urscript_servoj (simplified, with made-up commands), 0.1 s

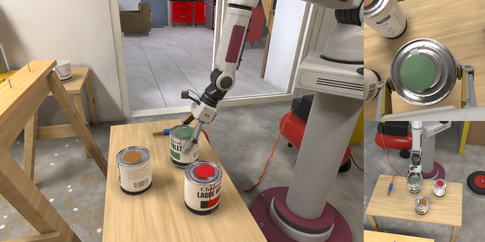R joints -44 69 101 1 -20 -1, 463 424 594, 36 34 -87, 69 -72 0, 109. Camera 51 1087 1092, 47 -75 -46, -85 -53 0
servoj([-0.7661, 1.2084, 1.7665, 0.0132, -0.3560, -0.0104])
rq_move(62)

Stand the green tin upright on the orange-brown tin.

servoj([-0.7727, 1.0629, 1.8218, 0.0136, -0.2658, -0.0129])
rq_move(79)
